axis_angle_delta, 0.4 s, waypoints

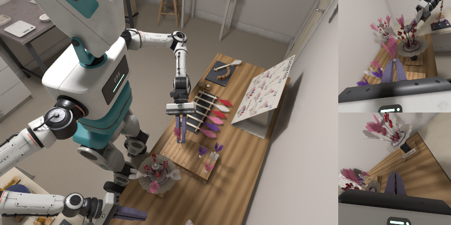R 376 -398 136, 85 20 -50, -30 -59 -75, 4. L 437 -71 190, 25 -85 -46, -96 -15 -25, 11. Base. Camera 516 -488 1006, -18 55 -82, 96 29 -1

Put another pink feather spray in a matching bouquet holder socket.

right position: 0.0 0.0 0.0; gripper: 0.7
left position: -8.4 -5.2 1.7; rotation: -0.35 -0.93 -0.11 6.8; gripper: 0.8
base: 0.0 0.0 0.0
